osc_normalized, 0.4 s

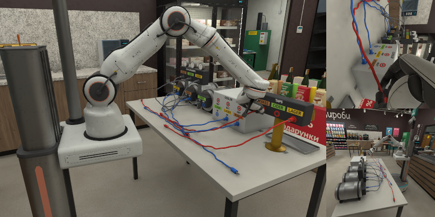R 817 38 985, 77 12 -63, -15 99 1, 0, tips 24 53 156, 26 78 158, 9 61 105, -14 57 94, -30 55 85. Base. Camera 40 -839 1362, 28 91 -32, 95 -30 -1

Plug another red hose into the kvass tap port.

[0.060, 0.005, 0.009, 0.000, 0.000, 0.000, 1.00, 0.033, 0.168, -0.113, 0.038, -0.150, -0.127, 0.001, -0.001, -0.033, 0.000, 0.000, -0.025, 0.004, 0.000, -0.026, 0.000, 0.000, 0.000]
